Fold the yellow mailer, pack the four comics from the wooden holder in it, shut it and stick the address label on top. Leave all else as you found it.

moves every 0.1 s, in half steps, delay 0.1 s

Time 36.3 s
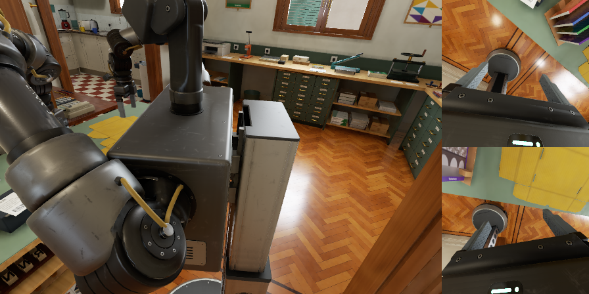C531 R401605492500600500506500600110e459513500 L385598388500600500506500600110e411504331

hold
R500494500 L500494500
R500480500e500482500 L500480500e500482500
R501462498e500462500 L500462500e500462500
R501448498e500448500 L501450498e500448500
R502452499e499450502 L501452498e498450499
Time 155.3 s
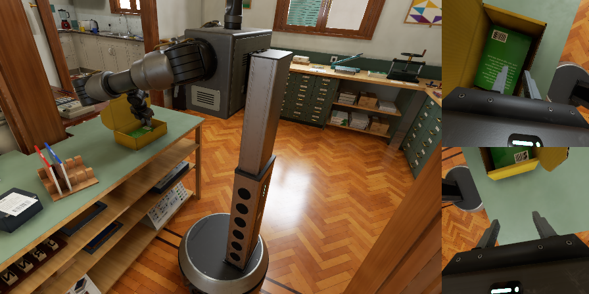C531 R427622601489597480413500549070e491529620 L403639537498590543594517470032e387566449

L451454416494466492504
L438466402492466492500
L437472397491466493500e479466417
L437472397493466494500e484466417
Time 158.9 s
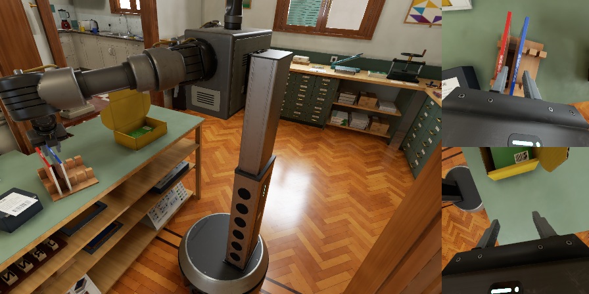C531 R426622601489597480413500549070e491529620 L337634444469591529569500572032e393549378

L492528506
L498512501
hold
L502498501500500500468
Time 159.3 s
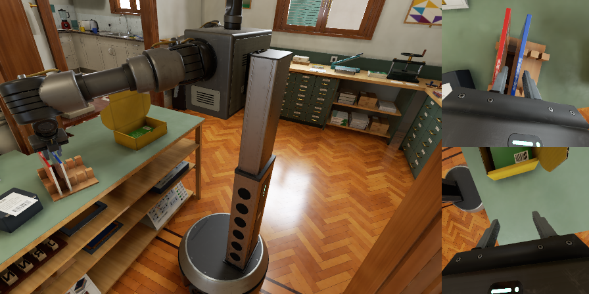C531 R426622601489597480413500549070e491529620 L336638445469591529569500572032e392551379

hold
hold
hold
hold
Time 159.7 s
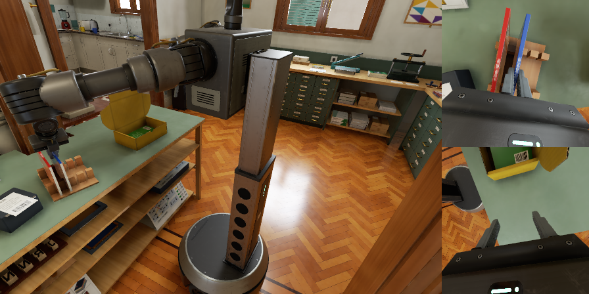C531 R426622601489597480413500549070e491529620 L336638445469591529569500572008e392551379

hold
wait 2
L501454502
L507408506501504504500e502454484
L519382520499512510500
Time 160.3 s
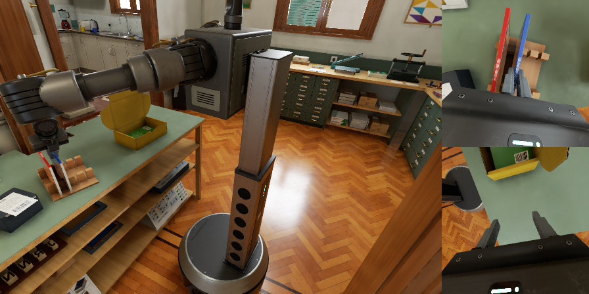C531 R426622601489597480413500549070e491529620 L336634445469591529569500572008e392548378

L540398534498520516500
L565432557498530522500
L578464571496534528500
L591494583496538530500
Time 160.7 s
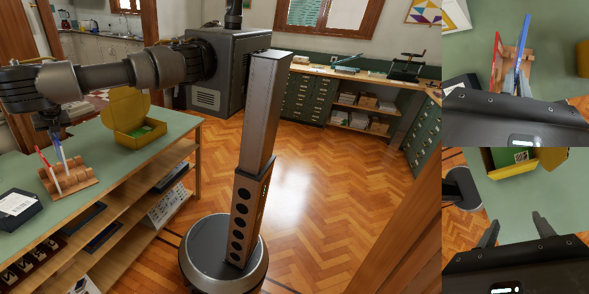C531 R427622601489597480413500549070e491529620 L344617453463587532578510562008e393543375

L594504588496538530500
L598510589496538530500
L600510590496538530500e478528550
L602512590496538530500e473532559
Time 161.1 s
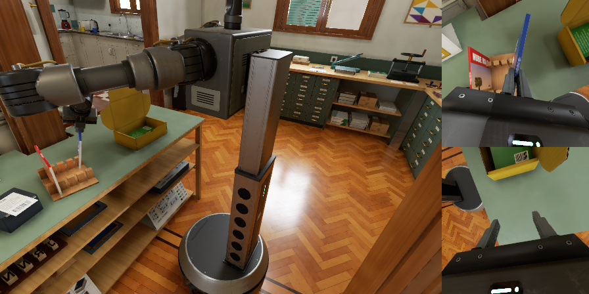C531 R426622601489597480413500549070e491529620 L362617469455580540587528541008e390548381

L598510589496536530500e472538571
L593512592496536530500e475548582
L587512599496538530500e481556590
L576514608496538530500e487564592
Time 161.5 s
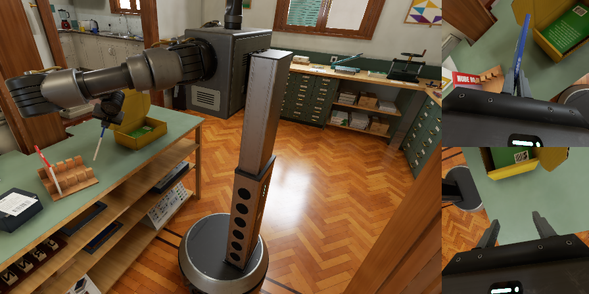C531 R426622601489597480413500549070e491529620 L379620486450572549586547519008e385556396

L565514616496538530500e499576587
L560514620496538530500e513588574
L560514622498538531500e522590562
L558514622498538531500
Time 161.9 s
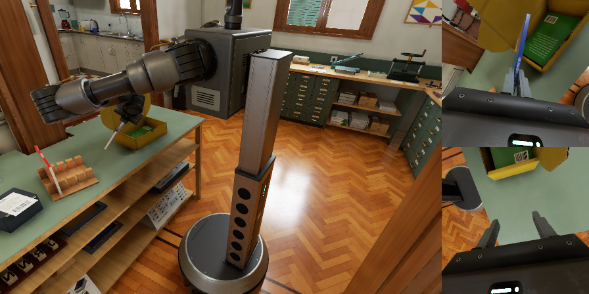C531 R426622602489597480413500549070e491529620 L392623508451564559578563496008e386571412

L554512619497536532500
L554510621497536532500e510528613
L553510616498534531500e506506620
L536506587498526522500
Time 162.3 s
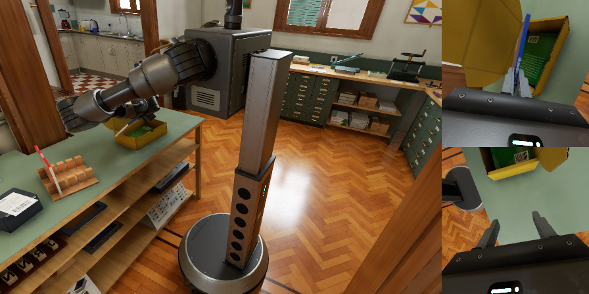C531 R426622601489597480413500549070e491529620 L403626530454556568561576478008e389579431

L521504551499516512500
hold
L501496502501502502500
hold
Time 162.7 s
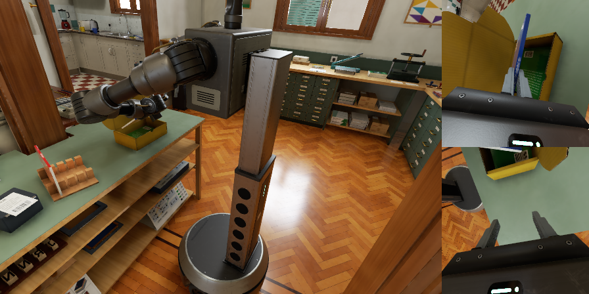C531 R426622602489597480413500549070e491529620 L407627540456554572552580472008e390579437

L499498502
hold
L492520506501500502500
L476556510506500508500
